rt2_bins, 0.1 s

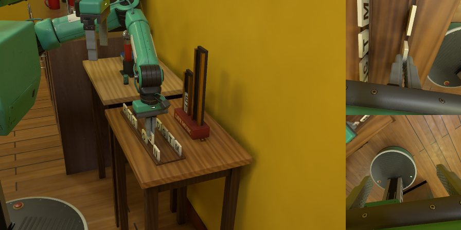R 456 -210 447, 0 0 -100, 0 -100 0, 110. L 559 16 77, 0 0 -100, -89 -45 0, 5. Base. Camera 671 -1078 725, -3 88 -47, 100 4 2

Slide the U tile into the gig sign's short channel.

0 128 128 128 128 128 128 0 131 135 141 129 129 130 255 128 128 128
